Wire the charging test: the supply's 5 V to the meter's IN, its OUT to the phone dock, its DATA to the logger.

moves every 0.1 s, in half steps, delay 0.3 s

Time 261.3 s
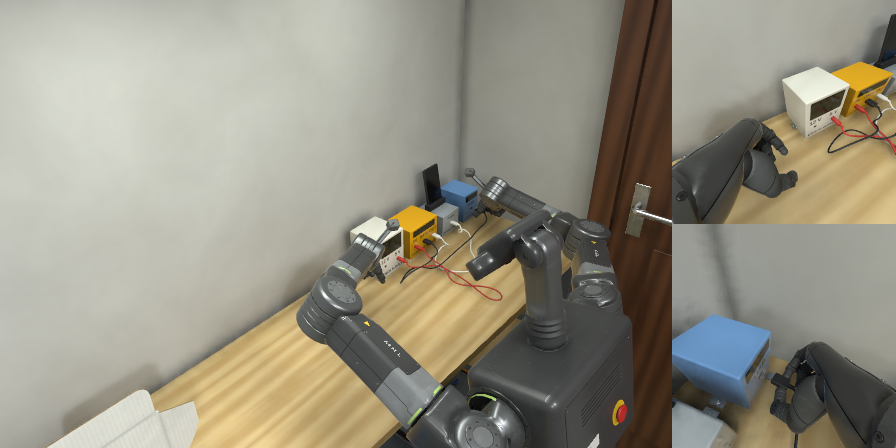C531 R600748657466587535570499571004t520532607i518558608m507545563r490543556l478542551e644712557 L510731559539589523560495420015t515474625i515432626m506457574r490459566l478461560e486670452

R500494498
Rt498508496i503486491
hold
hold
hold
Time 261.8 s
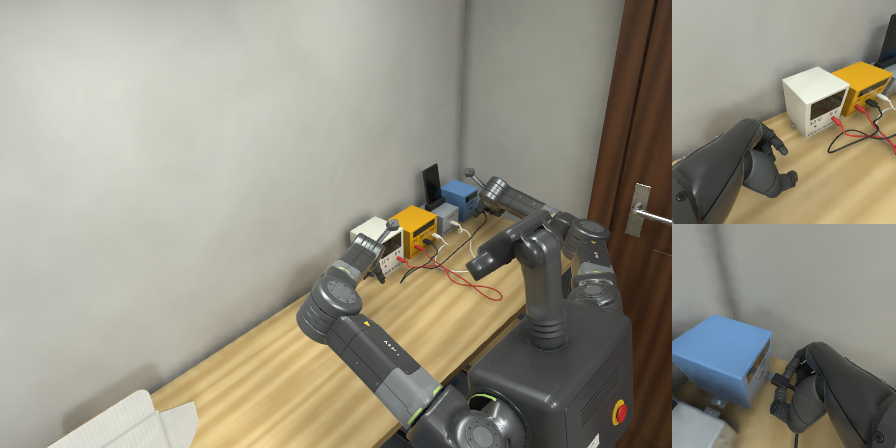C531 R600747657466587535570499571004t520532607i518558608m507545563r490543556l478542551e644712557 L510731559539589523560495420015t515474625i515432626m506457574r490459566l478461560e486670452

hold
hold
hold
hold
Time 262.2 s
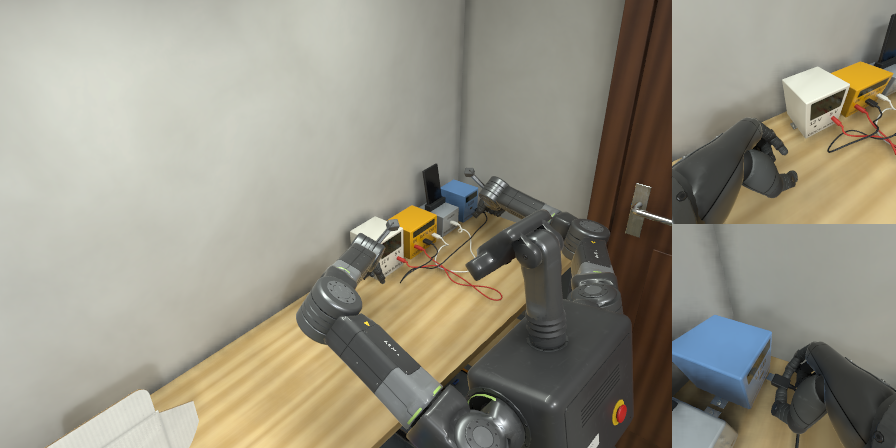C531 R600747657466587535570499571004t519532607i519558608m507545563r490543556l478542551e643712557 L510731559539589523560495420015t515474625i515432626m506457574r490459566l478461560e486670452

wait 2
R496498503510496500500
R493502505520490501500
R495502505516492501500
R494498503
R494494501
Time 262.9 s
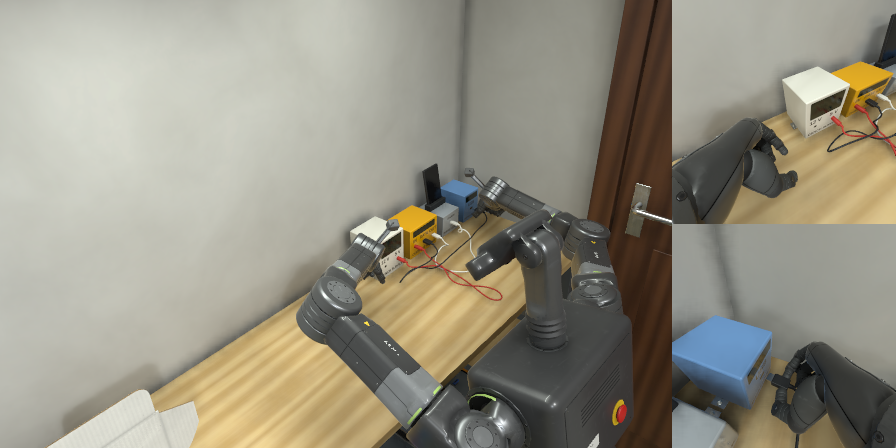C531 R599748658465586538569496572004t518532607i519558608m507545563r490543556l478542551e645713556 L510731559539589523560495420015t515474625i515432626m506457574r490459566l478461560e486670452

hold
R498496498495500505500
R500498498492500510500
R500498500504500497500
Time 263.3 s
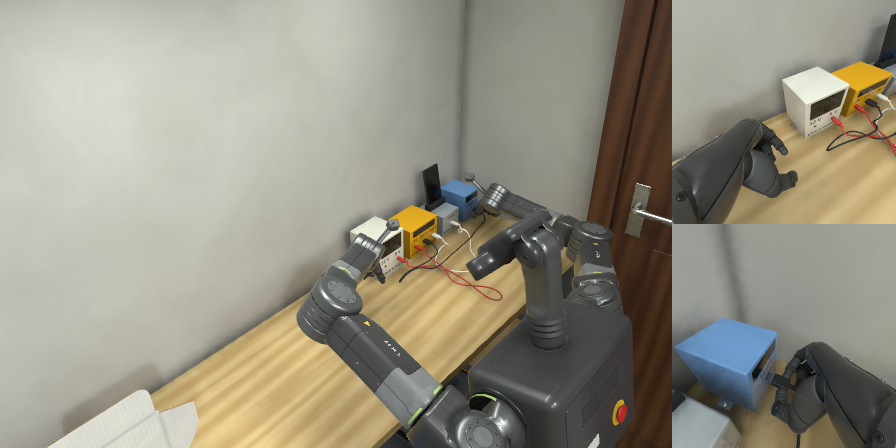C531 R598748659464584541567493574004t518532607i519558608m507545563r490543556l478542551e645713556 L510731559539589523560495420015t515474625i515432626m506457574r490459566l478461560e486670452

R500498500516500485500
R500498498505500495500
R500496498490500512500
R500498498497500505500
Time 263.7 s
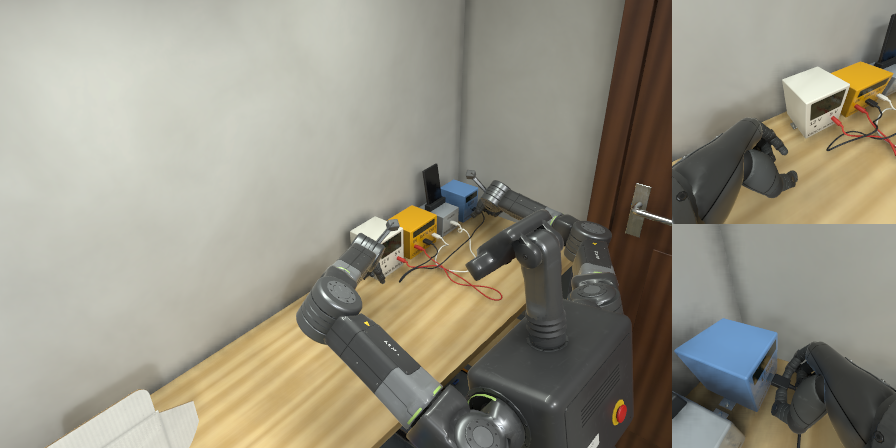C531 R598748660462584540567495574004t518532607i519558608m507545563r490543556l478542551e645713556 L510731559539589523560495420015t515474625i515432626m506457574r490459566l478461560e486670452

R497498496510500490500t499509495
R497498496503500495500
R497496496490500510500
R500494498496500503500
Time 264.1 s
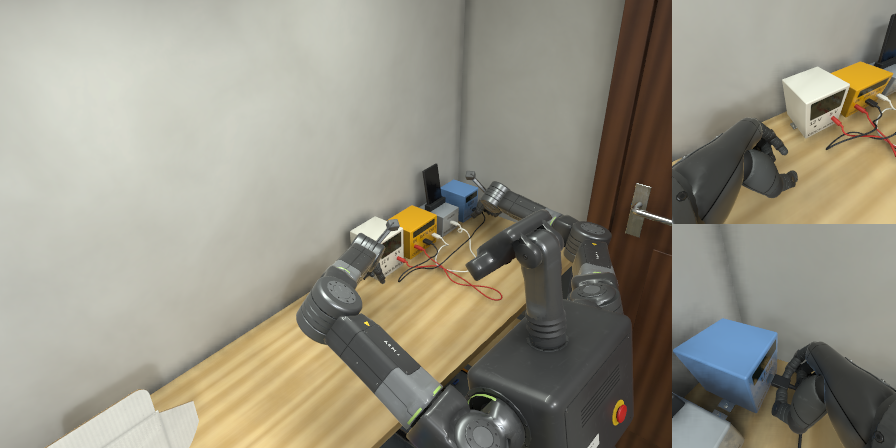C531 R598748660462583540567495574004t518532607i519558608m507545563r490543556l478542551e645714556 L510731559539589523560495420015t515474625i515432626m506457574r490459566l478461560e486670452

R500494498512498488500e502496500
R500496498507498493500
R500494498489498508500
R500494498480498516500
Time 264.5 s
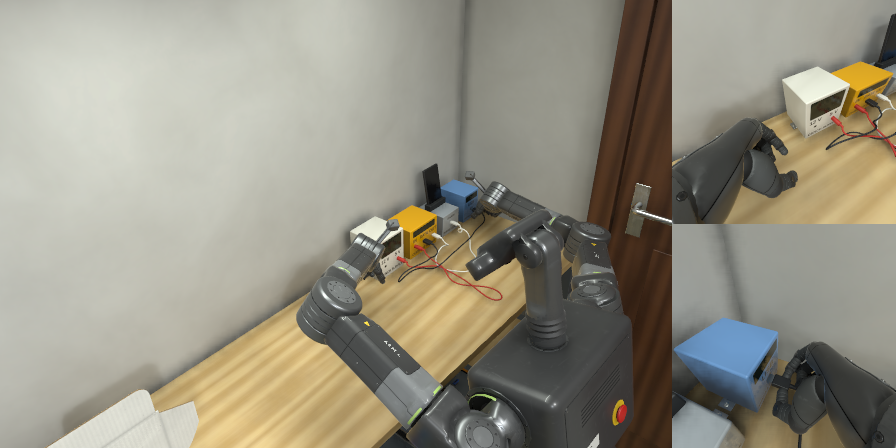C531 R598748660464584541567492574004t517532607i519558608m507545563r490543556l478542551e645714556 L510731559539589523560495420015t515474625i515432626m506457574r490459566l478461560e486670452

R498494498481498518500
R497494496488502510500
R497494494496506503500
R497496496513502494500
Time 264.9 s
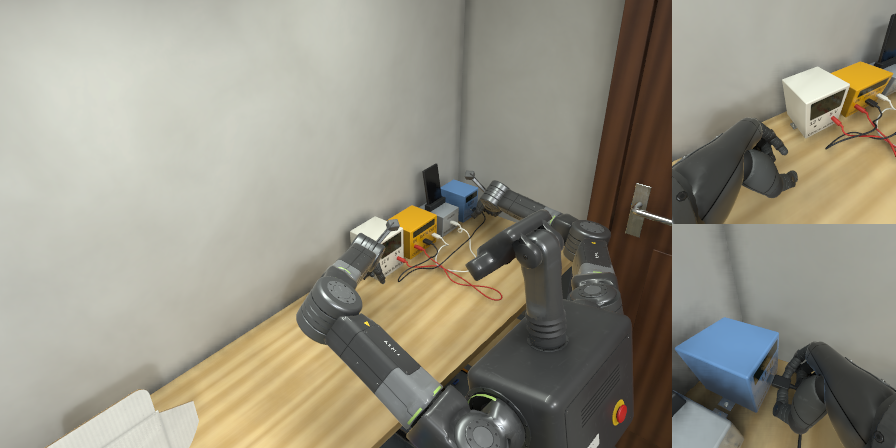C531 R598748660461584537566498575004t516532607i519558608m507545563r490543556l478542551e644713557 L510731559539589523560495420015t515474625i515432626m506457574r490459566l478461560e486670452

R500498498526496485500
R498498498531498478500
R497496496526504477500
R495494497513502481500
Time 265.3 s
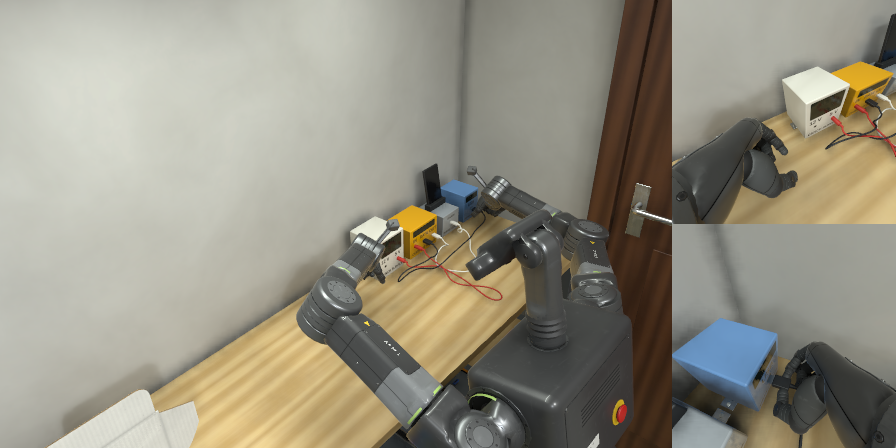C531 R598748660460584538567499574004t516532607i519558608m507545563r490543556l478542551e645713556 L510731559539589523560495420015t515474625i515432626m506457574r490459566l478461560e485670452

R498494498500494490500t502509495i503487493
R498494498489496506500
R498496498483502519500
R496496499487502517500
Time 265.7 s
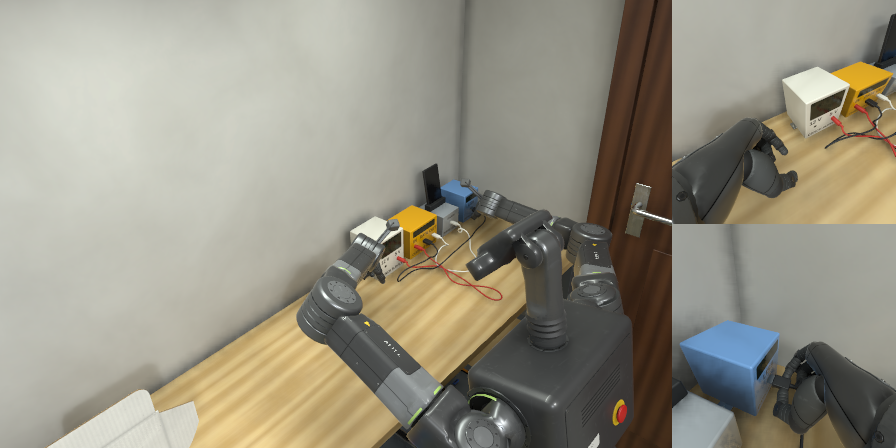C531 R598748660471582549566480572004t516532607i519558608m507545563r490543556l478542551e645714556 L510731559539589523560495420015t515474625i515432626m506457574r490459566l478461560e486670452

hold
hold
R497496496497502507500
R500498498494504511500
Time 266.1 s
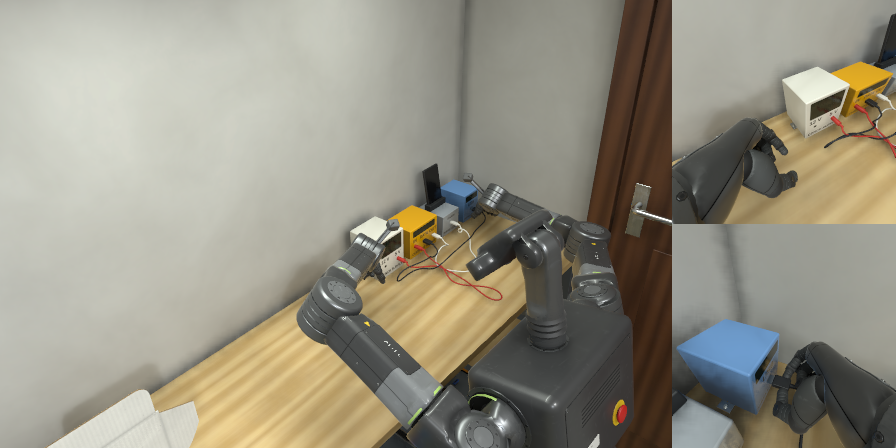C531 R598748660464584541567492574004t517532607i518558608m507545563r490543556l478542551e644713556 L510731559539589523560495420015t515474625i515432626m506457574r490459566l478461560e486670452

R500498498490502512500
R498496498490500510500
R498494498496502503500
R496496499507504493500
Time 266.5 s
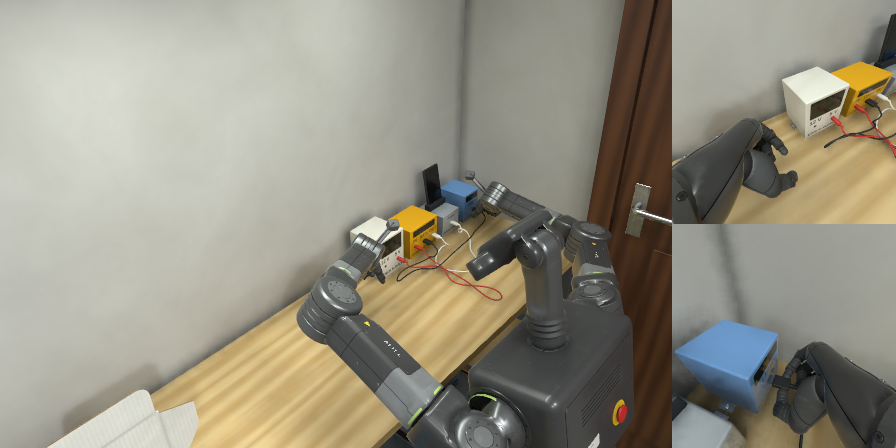C531 R598748660461583540568496573004t517532607i518558608m507545563r490543556l478542551e644713556 L510731559539589523560495420015t515474625i515432626m506457574r490459566l478461560e486670452

R496496499513500492500
R496498499511496496500
R496498499503498504500
R494496499495504509500e489494504
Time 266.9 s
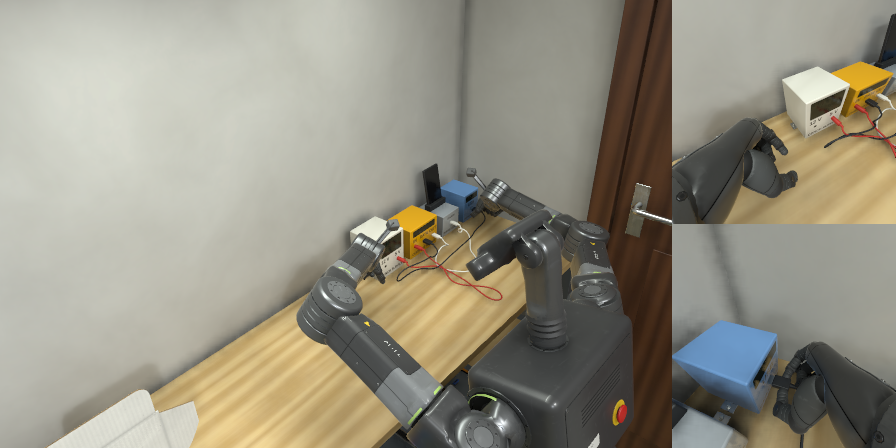C531 R597748660461583540569498572004t517532607i518558608m507545563r490543556l478542551e644714556 L510731559539589523560495420015t515474625i515432626m506457574r490459566l478461560e486670452

R492494499495502505500
R494494499498498498500
R494496499
R494496499502498498500
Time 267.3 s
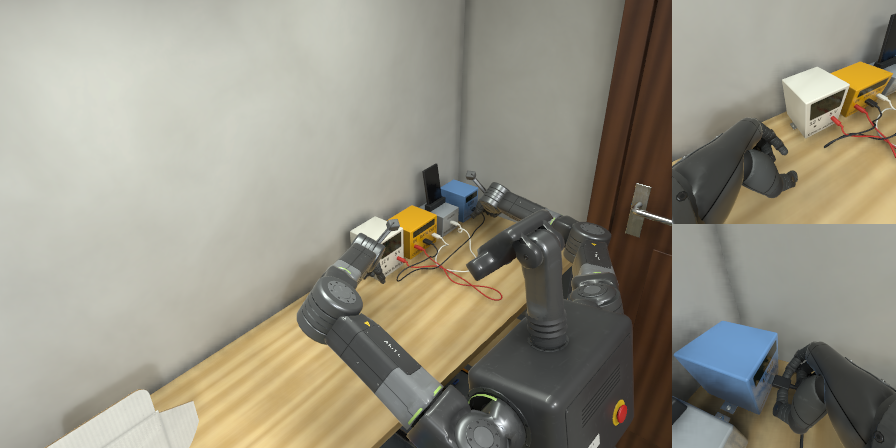C531 R597748660459582541570499572004t516532607i518558608m507545563r490543556l478542551e644713556 L511731559539589523560495420015t515474625i515432626m506457574r490459566l478461560e486670452

hold
hold
Rt502511494i503485491
Rt503513492i504483489
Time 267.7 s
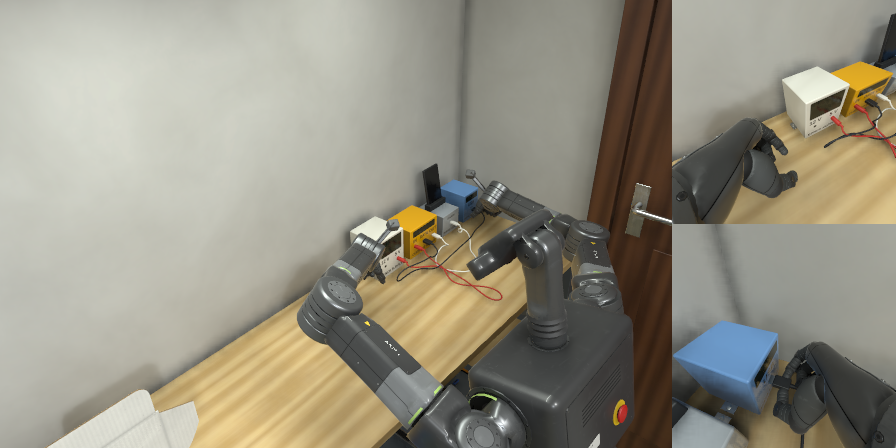C531 R597748660460582540569498572004t516532607i518558608m507545563r490543556l478542551e643713557 L511731559539589523560495420015t515474625i515432626m506457574r490459566l478461560e486670452

R492494499502498502500t503514492i504482488
R491492497505498503500
R489490498494500503500i504483489
R486488498484504501500
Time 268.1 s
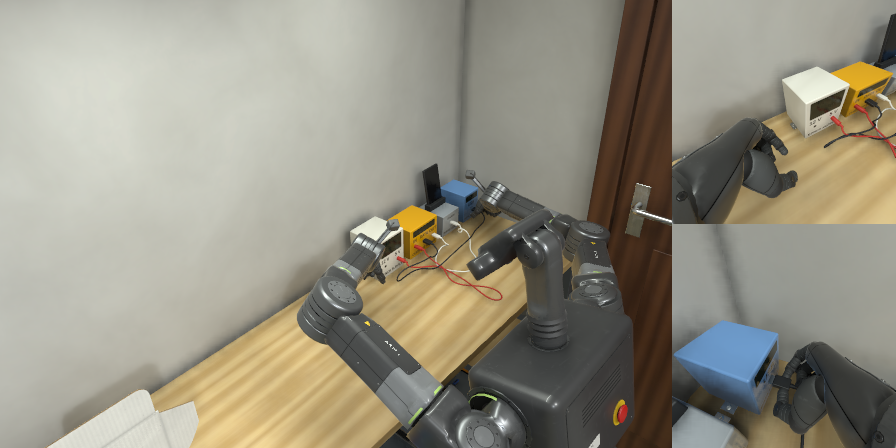C531 R597748661460582540569497573004t516533606i519558608m507545563r490543556l478542551e643713557 L511731559539589523560495420015t515474625i515432626m506457574r490459566l478461560e486670452

R482490499486504500500
R482492501
R484494501508496501500
R486496502518492501500
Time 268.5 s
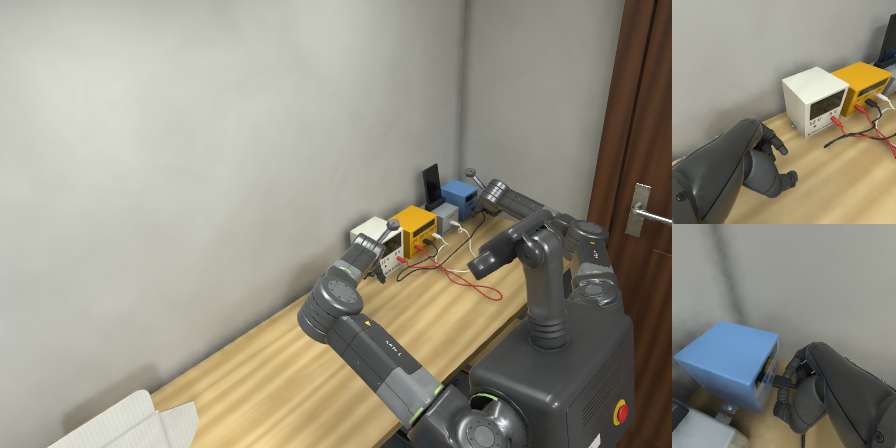C531 R597748660460584538570501572004t516533606i518558608m507545563r490543556l478542551e642712557 L511731559539589523560495420015t515474625i515432626m506457574r490459566l478461560e486670452

R486498502520492501500
R486496502516492501500
R484492501502498502500
R482490503488502502500
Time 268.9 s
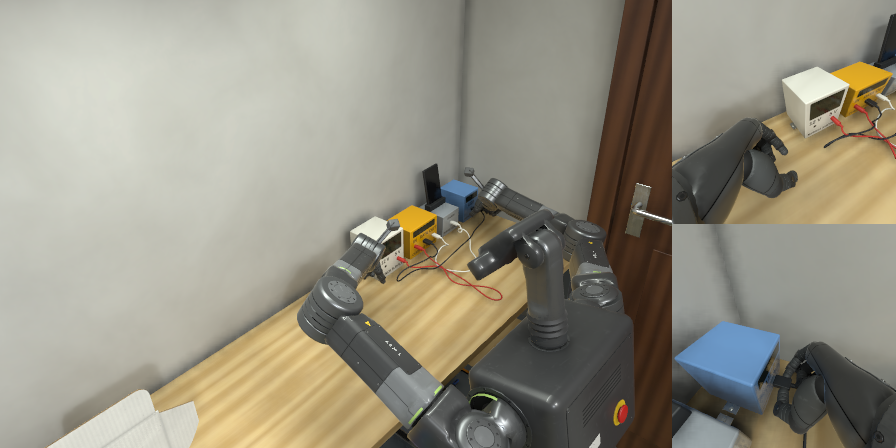C531 R597748661460582541569498572004t516533606i518558608m507545563r490543556l478542551e643713557 L511731559539589523559495420015t515474625i515432626m506457574r490459566l478461560e486670452

R480490503484504501500
R478490504486502500500t504514492i504483490
R480492503496498501500
R482492501506496501500
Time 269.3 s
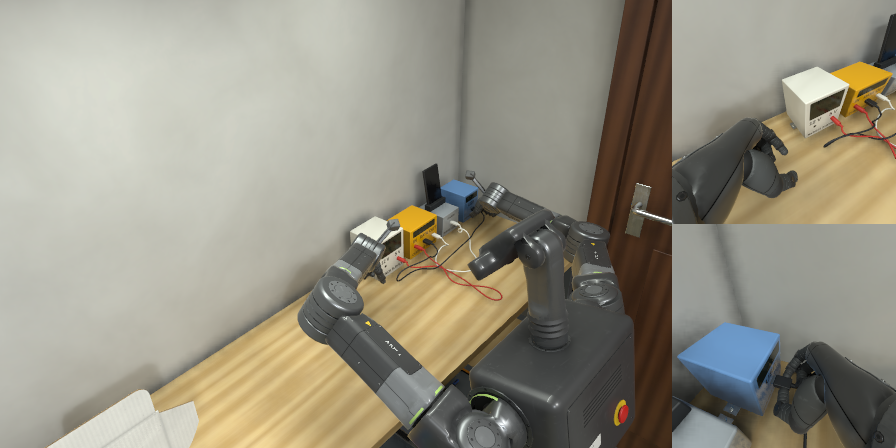C531 R596748661460582540569499572004t515533606i518558608m507545563r490543556l478542551e640713557 L511731559539589523560495420015t515474625i515432626m506457574r490459566l478461560e486670452

R482492501508496501500
hold
hold
R494494499
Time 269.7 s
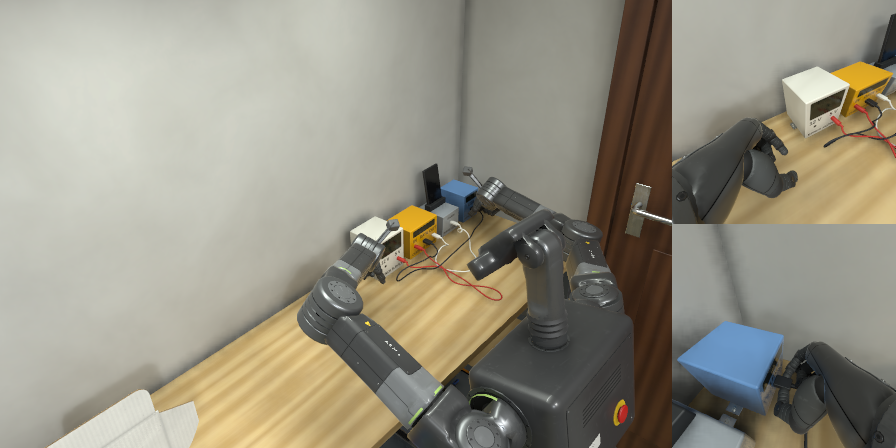C531 R596748662460583538570501572004t516533606i518558608m507545563r490543556l478542551e639713558 L511731559539589523560495420015t515474625i515432626m506457574r490459566l478461560e486670452

R501496496
R503498495
R502496498
R502496498
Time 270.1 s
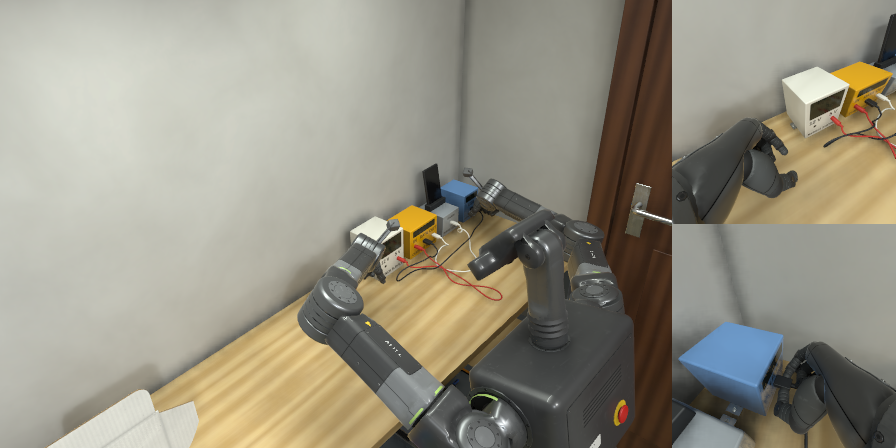C531 R596748662460583539569500572004t516533606i518558608m507545563r490543556l478542551e641713557 L510731559539589523560495420015t515474625i515432626m506457574r490459566l478461560e485670452

Rt502511494i503487493
R498496498t500504498i501495498
R496496499t500499500i500500501
Ri500501500
Rt500498499i500501499
R498492498t500497499i500502499
R500484498t500495501i499503500
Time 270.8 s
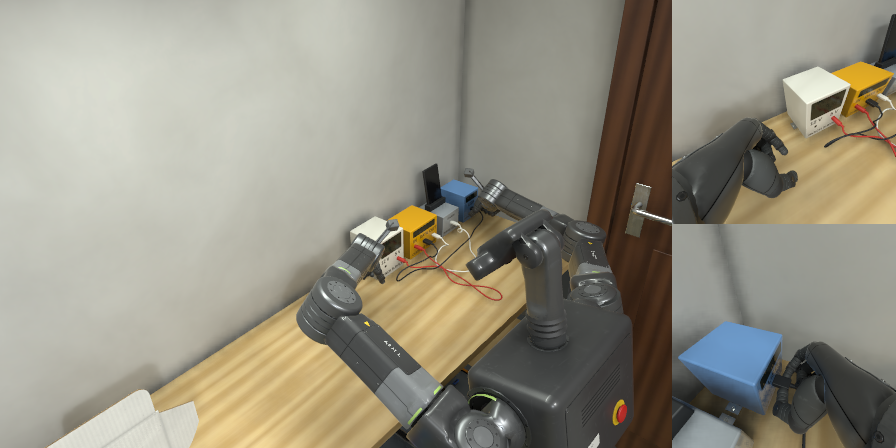C531 R596748661459582539569500572006t517532607i518560609m507545563r490543556l478542551e641713557 L510731559539589523560495420015t515474625i515432626m506457574r490459566l478461560e486670452

R503468495t500496500i499503500
R507454491t500499500m500500501r500500501
R514446485t501502500i500502500m500499505r500499502l500498504
R519446479m500500506r500498506l500499503
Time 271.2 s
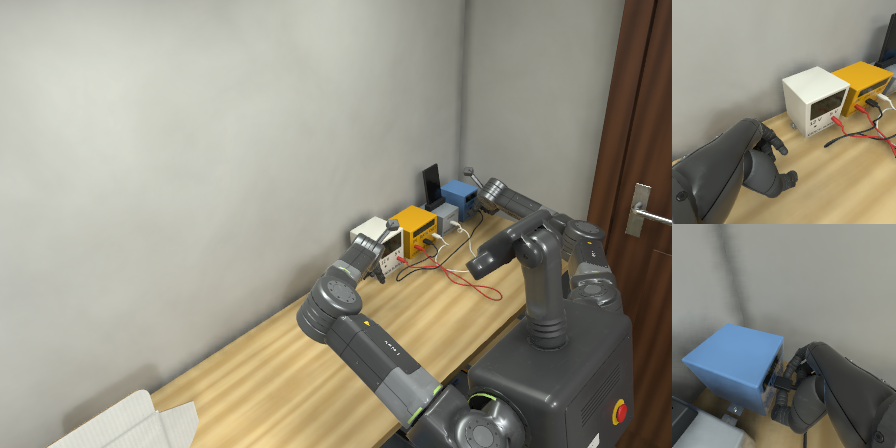C531 R595746662459583539569500573011t517528607i518563608m507545563r490543556l478542551e641713557 L510731559539589523560495420015t515474625i515432626m506457574r490459566l478461560e486670452

R519458480m500500506r500499504l501498506
R512472486m500500506r500497504e515488495
R505486491m500499505r500498504l501499504e506490499
hold
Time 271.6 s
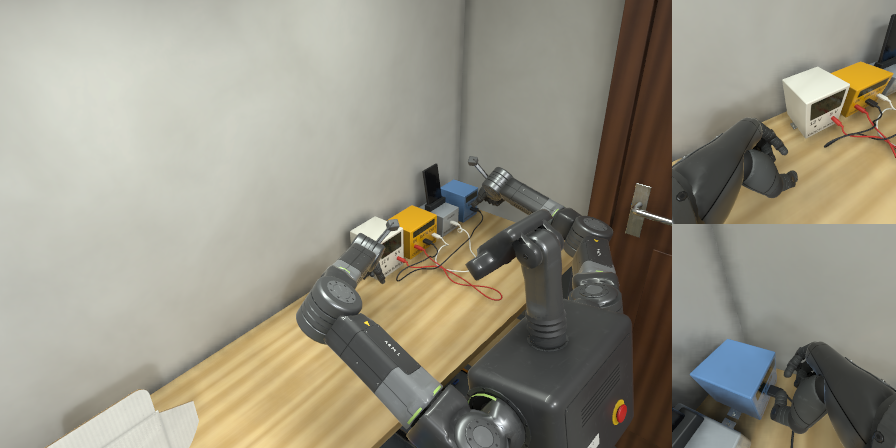C531 R599735658459582539569500572011t518529607i518565608m507544569r490541561l478540555e646710556 L510731559539589523560495420015t515474625i515432626m506457574r490459566l478461560e486670452

Rl500500502
Rm500500501r500501501
Rr500501501
Rr500501501
R502496498
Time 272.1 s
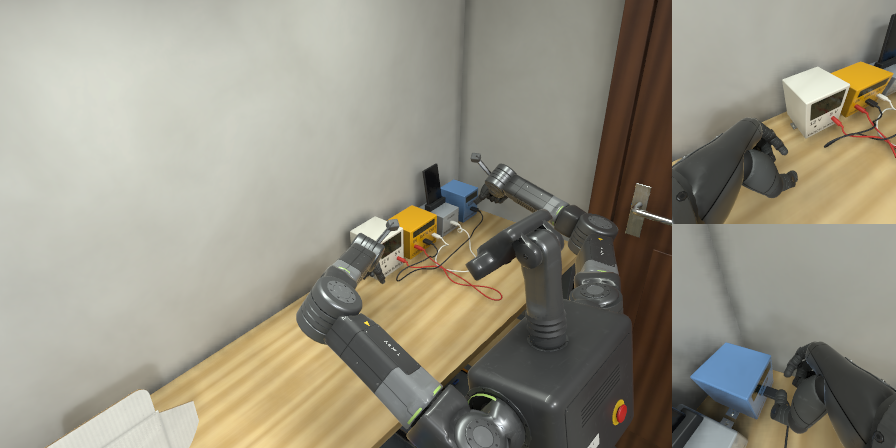C531 R600734658459583539569500572010t518529607i518565608m507543574r490540565l479539560e647708556 L510731559539589523560495420015t515474625i515432626m506457574r490459566l478461560e486670452

R504494497r500500501
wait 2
R499496496
hold
R497492482 L498492486
R492484457496500499500 L493482469
R490474429492500499500 L484470444
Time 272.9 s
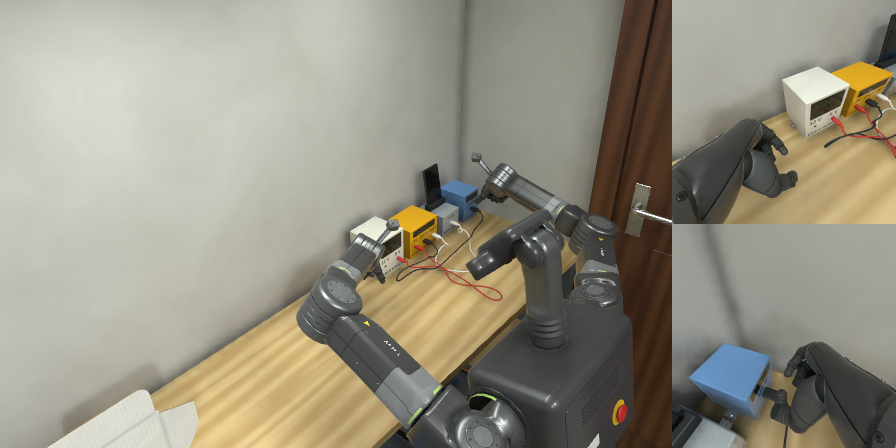C531 R600734658459583539569500573010t518529607i518565608m507543574r490540566l479539560e647708556 L510731559539589523560495420015t515474625i515432626m506457574r490459566l478461560e486670452

R484468409488500500500 L476458423
R483466400484500499500 L472452411e470462422
R482466398480498499500 L472450407
R485468399478500500500 L472450407500500500500
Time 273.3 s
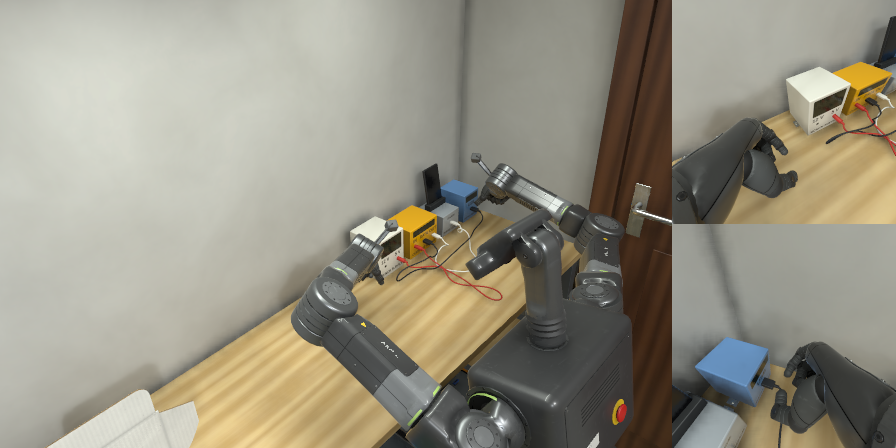C531 R599732650459584537569502572010t518529607i518565608m507543574r490540566l479539560e651707554 L509728553539589524560495420015t515474625i515432626m506457574r490459566l478461560e483667447

R483468400478500500500 L472450407
R483468401480500499500 L472452409
R484468405482500499500 L473454413e483492414
R485472415486498498500 L477460425e489494425
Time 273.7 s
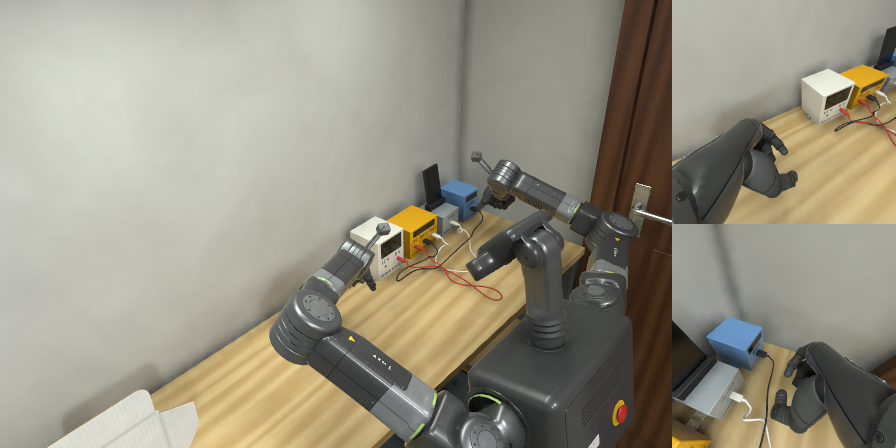C531 R595726629460588526569510571010t518529607i518565608m507543574r490540566l479539560e657705552 L503719535539589524560495420015t515474625i515432626m506457574r490459566l478461560e476660428

R488478433490498500500 L483468440e494498440
R493486459 L490480463
R497494480 L495490483
hold
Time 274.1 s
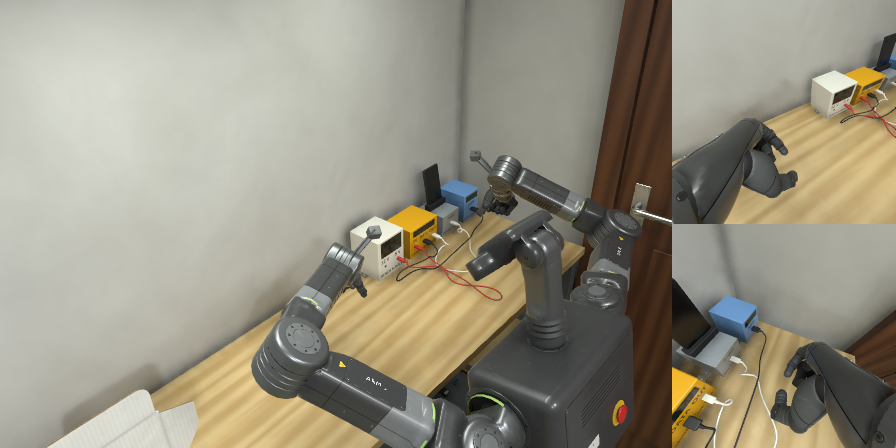C531 R592719608460590515569519570010t518529607i518565608m507543574r490540566l479539560e658703551 L497709516539589525560496420015t515474625i515432626m506457574r490459566l478461560e472658407

hold
hold
hold
hold
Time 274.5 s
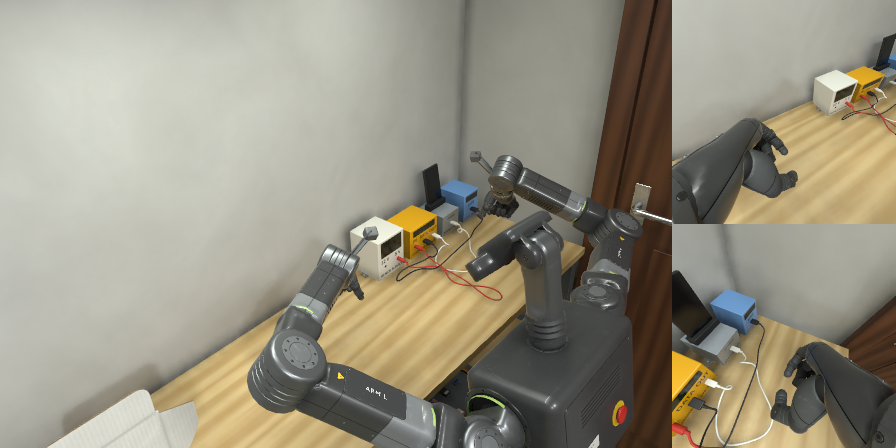C531 R591718605460591514569520569010t518529607i518565608m507543574r490540566l479539560e658703551 L496707513539589524560495420015t515474625i515432626m506457574r490459566l478461560e472658405

hold
hold
hold
hold
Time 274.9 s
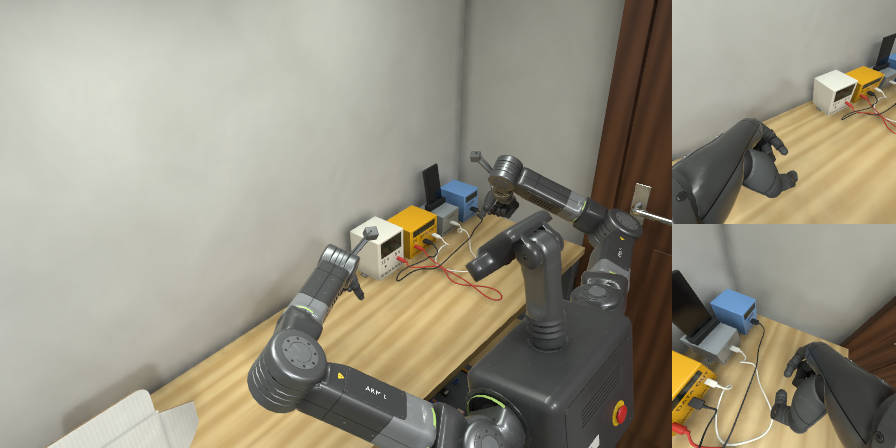C531 R591718605460591514569520569010t518529607i518565608m507543574r490540566l479539560e658703551 L496707513539589524560495420015t515474625i515432626m506457574r490459566l478461560e472658404

hold
hold
hold
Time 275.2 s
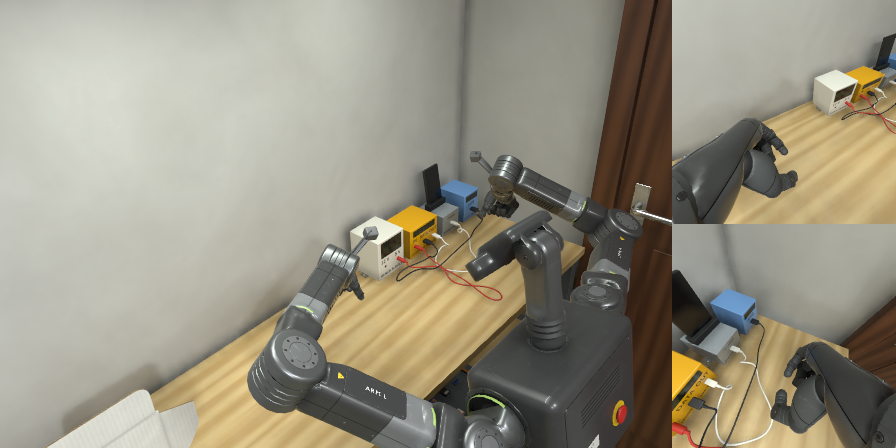C531 R591718605460591514569520570010t518529607i518565608m507543574r490540566l479539560e658703551 L496707513539589524560495420015t515474625i515432626m506457574r490459566l478461560e472658404

hold
hold
hold
hold
hold
hold
R500496498
done
